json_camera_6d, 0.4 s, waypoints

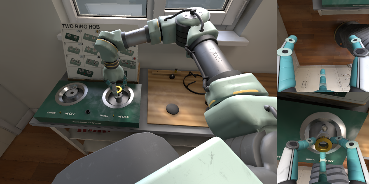R -110 -13 609, 0 66 75, 90 34 -29, 43, tips 0 -29 145, 27 15 146, -25 14 145. L -503 91 284, 0 66 75, 90 -32 28, 142, tips 0 82 147, 71 -41 147, -71 -41 147. Base. Head -25 49. Camera 561, 0 -66 -75
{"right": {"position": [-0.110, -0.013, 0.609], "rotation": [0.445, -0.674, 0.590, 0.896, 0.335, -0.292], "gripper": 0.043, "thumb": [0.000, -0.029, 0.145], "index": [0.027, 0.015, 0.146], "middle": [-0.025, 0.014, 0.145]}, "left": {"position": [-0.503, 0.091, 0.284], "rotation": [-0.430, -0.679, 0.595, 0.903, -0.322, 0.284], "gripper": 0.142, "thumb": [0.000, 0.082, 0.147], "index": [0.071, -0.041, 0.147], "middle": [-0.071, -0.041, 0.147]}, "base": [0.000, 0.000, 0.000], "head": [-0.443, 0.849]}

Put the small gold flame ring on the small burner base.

{"right": {"position": [-0.110, 0.007, 0.633], "rotation": [0.445, -0.677, 0.587, 0.896, 0.329, -0.299], "gripper": 0.028, "thumb": [0.000, -0.020, 0.142], "index": [0.014, 0.009, 0.141], "middle": [-0.013, 0.008, 0.141]}, "left": {"position": [-0.503, 0.091, 0.284], "rotation": [-0.430, -0.680, 0.594, 0.903, -0.322, 0.285], "gripper": 0.142, "thumb": [0.000, 0.082, 0.147], "index": [0.071, -0.041, 0.147], "middle": [-0.071, -0.041, 0.147]}, "base": [0.000, 0.000, 0.000], "head": [-0.443, 0.849]}
